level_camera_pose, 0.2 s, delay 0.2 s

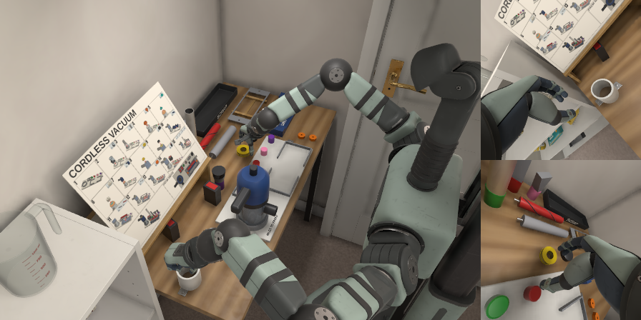R 20 1007 1063, 1 100 0, -36 1 93, 65, tips 13 1 104, 20 78 105, 5 78 105, -8 34 55. L -139 891 513, 1 100 0, 91 -1 -41, 26, tips 13 -20 105, 20 -58 106, 6 -58 105, -9 -34 55. Base. Camera 1092, 0 71 70, 100 0 0
R505752516501600500464501593065t500500500i500500500m500500500r500500500 L465723378501600500591499459026t500500500i500500500m500500500r500500500 B500500500

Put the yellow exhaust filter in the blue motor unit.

R502763528501600500464501593066t500499500
